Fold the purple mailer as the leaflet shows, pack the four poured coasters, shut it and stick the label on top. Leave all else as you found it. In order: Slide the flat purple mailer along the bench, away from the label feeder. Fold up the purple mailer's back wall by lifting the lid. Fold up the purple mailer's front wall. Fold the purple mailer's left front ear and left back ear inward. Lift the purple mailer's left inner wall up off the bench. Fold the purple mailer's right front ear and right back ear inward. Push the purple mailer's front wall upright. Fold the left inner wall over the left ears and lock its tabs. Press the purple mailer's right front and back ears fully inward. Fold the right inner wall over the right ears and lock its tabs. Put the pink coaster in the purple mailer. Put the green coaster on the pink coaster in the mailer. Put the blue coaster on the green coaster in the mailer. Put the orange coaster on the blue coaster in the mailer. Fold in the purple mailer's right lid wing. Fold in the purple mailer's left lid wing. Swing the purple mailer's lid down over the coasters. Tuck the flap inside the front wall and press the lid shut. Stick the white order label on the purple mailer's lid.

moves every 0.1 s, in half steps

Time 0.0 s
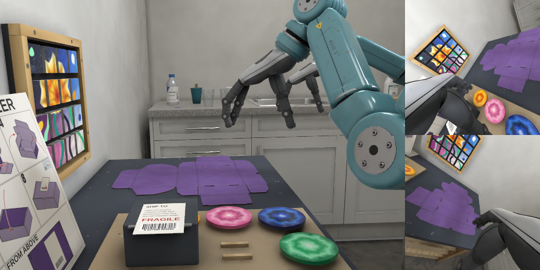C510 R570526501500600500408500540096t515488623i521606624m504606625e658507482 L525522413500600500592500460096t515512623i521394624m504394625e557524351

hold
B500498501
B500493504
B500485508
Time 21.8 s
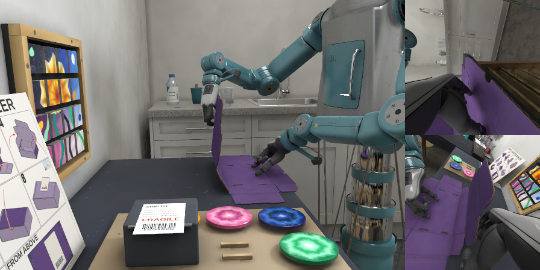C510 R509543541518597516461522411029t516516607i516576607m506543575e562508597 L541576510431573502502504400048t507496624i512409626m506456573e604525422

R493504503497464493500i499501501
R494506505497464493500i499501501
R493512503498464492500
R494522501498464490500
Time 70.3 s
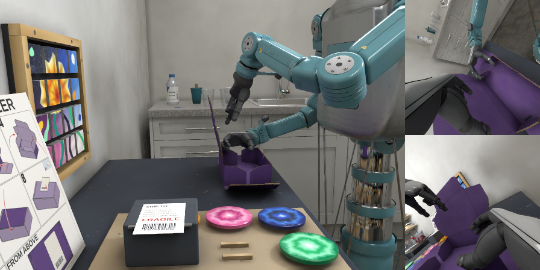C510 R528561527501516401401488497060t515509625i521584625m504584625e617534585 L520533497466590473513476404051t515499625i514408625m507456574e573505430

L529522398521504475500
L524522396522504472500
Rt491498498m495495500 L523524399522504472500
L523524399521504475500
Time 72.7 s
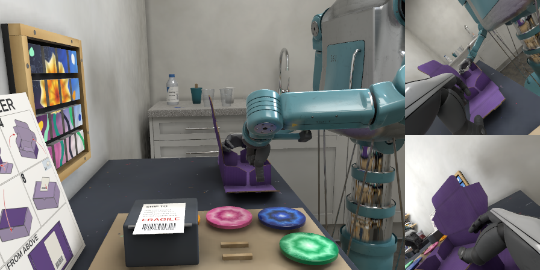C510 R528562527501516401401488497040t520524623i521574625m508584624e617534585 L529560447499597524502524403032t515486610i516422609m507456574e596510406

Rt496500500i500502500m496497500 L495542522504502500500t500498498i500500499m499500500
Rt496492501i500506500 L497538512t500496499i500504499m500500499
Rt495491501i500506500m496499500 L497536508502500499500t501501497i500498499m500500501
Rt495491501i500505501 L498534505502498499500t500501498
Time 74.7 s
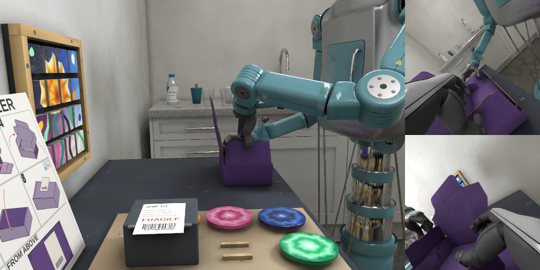C510 R528562527501516401401489497056t521513624i521583625m508586625e617534585 L528550486500599515501515401029t517484607i516422608m506456575e587514420

L497474499
L498462459503500501500e502482466
L499466428504500500500t499500500
L499478408504500500500
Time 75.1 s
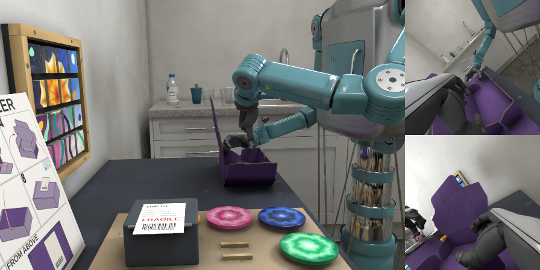C510 R528562527501516401401489497057t521513624i521583625m508586625e617534585 L528543476499599517502517401029t516484607i516422608m506456575e587511415

L500490396506500499500
L500502392
L501514389504500498500
L501526394
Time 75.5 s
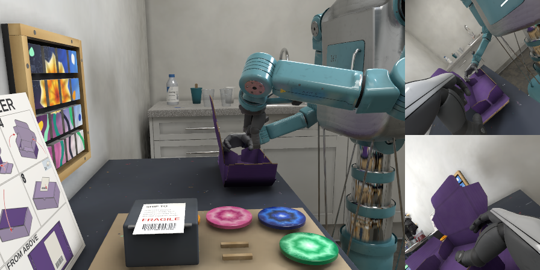C510 R528562527501516401401489497057t521513624i521583625m508586625e617534585 L529544454499598520502520402029t516484607i516422608m506456575e593508405

L501538398502500499500
L499542408
L498538421
L498526448
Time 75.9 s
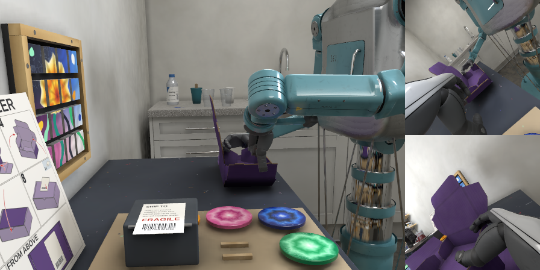C510 R528562527501516401401489497057t521513624i521583625m508586625e617534585 L529551435499598521502521402029t516484607i516422608m506456575e596506402

L498512477
hold
L498502501
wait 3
Lt501502504i499497505
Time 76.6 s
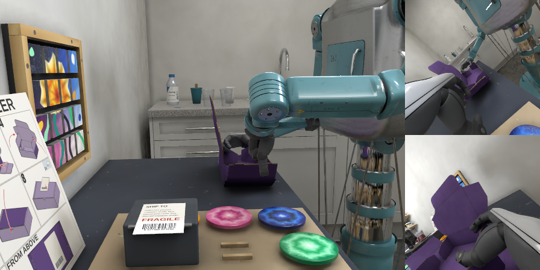C510 R528562527501516401401489497057t521513624i521583625m508586625e617534585 L529552434499598521502521402029t516484607i516422608m506456575e596506401

Lt503509512i498488514
Lt500518516i499479516
Lt498524511i501478509
Lt499518505
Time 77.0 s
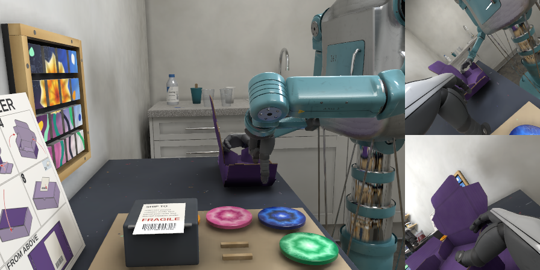C510 R528562527501516401401489497057t521513624i521583625m508586625e617534585 L529552434499598521502521402058t516502623i515400624m506456575e596506401

Lt500510500i501494499
Lt499504500i500498500
hold
hold
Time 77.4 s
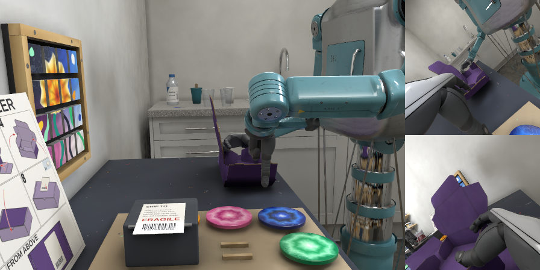C510 R528562527501516401401489497057t521513624i521583625m508586625e617534585 L529552434499598521502521402072t515512623i515394624m506456575e596506401

hold
L497512508t500493501i500503501
L497522517t500488502i499508502
L499528521t500485501i499511502
L499526522t500488500i500513501
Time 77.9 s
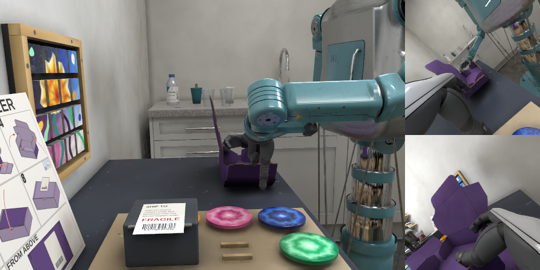C510 R528562527501516401401489497057t521513624i521583625m508586625e617534585 L529556437499598521502521402057t515501625i515402626m506456575e595507403

L497512532t500490500i500511500
L498498543t500489500i500509500
L497492550t500486500i500510500
L497490550i500510500
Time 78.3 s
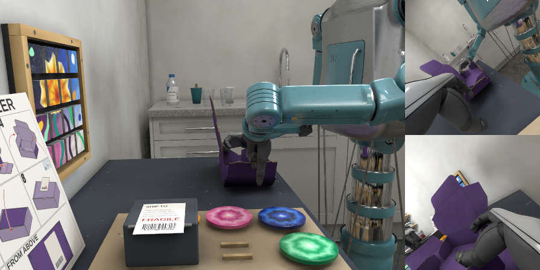C510 R528562527501516401401489497057t521513624i521583625m508586625e617534585 L529556445499598521502521402035t515487625i515416626m506456575e595509405

L497490555506500499500t500491500i500510500
L498492561512500501500t500491500i500511500
L496494566513500500500t500491500i500508500
L498496565515500499500t501491498i501512498m500500499
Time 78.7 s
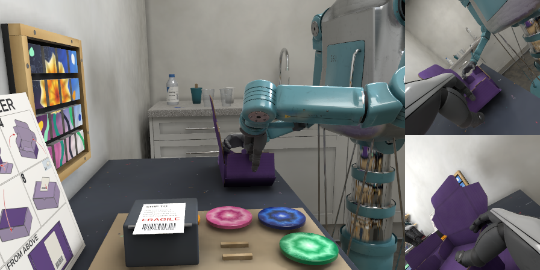C510 R528562527501516401401489497057t521513624i521583625m508586625e617534585 L529554457499596527502527404017t515475625i515430626m506456575e595512409

L497504563517500499500t502476492i503526491m500500497
L498510561520500500500t504465485i506536483
L497516559522500501500t503475489i505524489m500500497
L497518555521500501500t499513504i497483506m500500502e498516529
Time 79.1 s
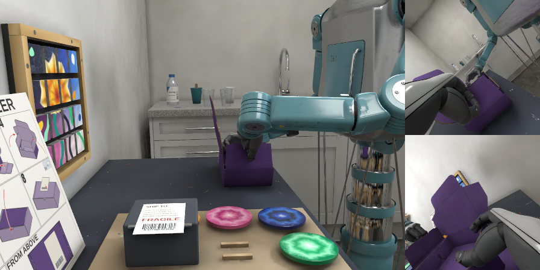C510 R528562527501516401401489497057t521513624i521583625m508586625e617534585 L529555471499591540502540409000t516459620i518450620m507456572e594517416

L497520546509500500500t499514504i497479506
L498522538498500501500i497479505
L496526535494500501500i498484503
L497526537491500500500i498485503
